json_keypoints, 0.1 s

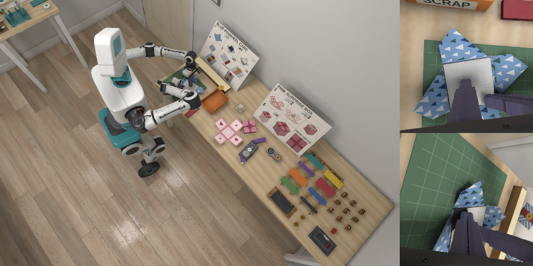R 452 30 24, 61 26 -75, 69 29 66, 0. L 511 13 25, -9 -15 -98, -92 -38 14, 0. Base. Camera -11 -877 1634, 22 30 -93, 86 -50 4
{"right": {"points": [379.1, -1.3, 113.8, 444.8, 27.4, 17.1, 458.7, 33.1, 30.4]}, "left": {"points": [521.0, 31.0, 143.3, 501.6, 9.2, 26.4, 519.9, 16.8, 23.7]}, "base": [0.0, 0.0, 0.000]}

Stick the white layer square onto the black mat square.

{"right": {"points": [378.7, -1.5, 113.0, 444.3, 27.1, 16.2, 458.2, 32.8, 29.3]}, "left": {"points": [518.8, 30.9, 133.3, 499.3, 9.2, 16.4, 517.7, 16.8, 13.7]}}
